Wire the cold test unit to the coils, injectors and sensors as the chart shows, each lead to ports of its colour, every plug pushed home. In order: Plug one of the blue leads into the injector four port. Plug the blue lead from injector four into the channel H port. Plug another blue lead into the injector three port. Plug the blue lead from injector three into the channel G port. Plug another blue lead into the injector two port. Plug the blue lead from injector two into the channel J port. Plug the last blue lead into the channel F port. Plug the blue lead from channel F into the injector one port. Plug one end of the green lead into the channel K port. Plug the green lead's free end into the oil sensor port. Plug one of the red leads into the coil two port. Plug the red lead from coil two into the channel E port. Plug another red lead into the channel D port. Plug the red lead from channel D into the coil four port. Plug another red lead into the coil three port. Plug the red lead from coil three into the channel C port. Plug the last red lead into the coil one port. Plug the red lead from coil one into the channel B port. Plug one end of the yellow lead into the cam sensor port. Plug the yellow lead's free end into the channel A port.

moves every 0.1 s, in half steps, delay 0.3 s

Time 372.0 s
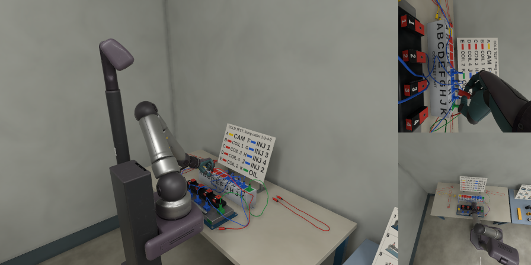C519 R510673574571569487528489595001t518535605i518557608m506545563r490543556l478541551e433566515

R456536549479514476500
R461544543480514477500
R464550537483512477500i502491495
R472556529486510482500
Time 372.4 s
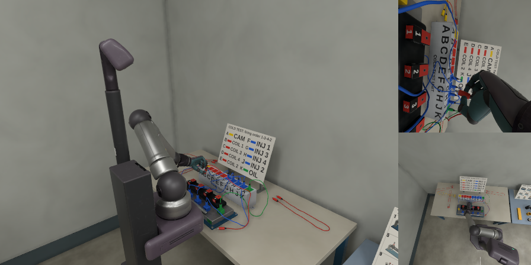C519 R503676584579556475533495594002t518535606i518557608m506545562r490544555l478542551e429576522

R479558521489508485500e489582539
R487554512e490568529
R493546505497502495500
R496530502
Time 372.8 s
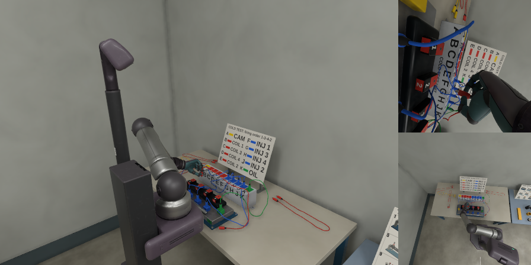C519 R498684589583544466539499592002t518534606i519557608m506545562r490544555l478542551e429588529

R499518499
hold
hold
R501500499
